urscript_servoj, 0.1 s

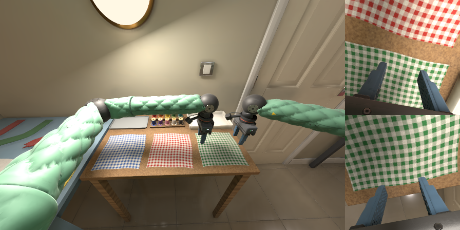R joints 88 76 -91 130 -93 88 -36, 567 -377 70, 0 0 -100, 100 0 0, 51. L joints 83 12 -85 111 84 -95 7, 580 -180 72, 0 0 -100, 100 -1 0, 50. Torso joints 558. Base. Camera 149 -9 533, 81 -3 -58, -4 -100 0
servoj([1.5341, 1.3223, -1.5812, 2.2744, -1.6150, 1.5441, -0.6206]) # right
rq_move(137) # right
servoj([1.4427, 0.2152, -1.4887, 1.9309, 1.4663, -1.6646, 0.1199]) # left
rq_move(139) # left
set_torso([0.558])
set_base([0.000, 0.000, 0.0000])

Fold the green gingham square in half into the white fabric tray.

servoj([1.5151, 1.3209, -1.5890, 2.2754, -1.6357, 1.5270, -0.6078]) # right
servoj([1.4302, 0.1975, -1.4995, 1.9346, 1.4508, -1.6573, 0.1411]) # left
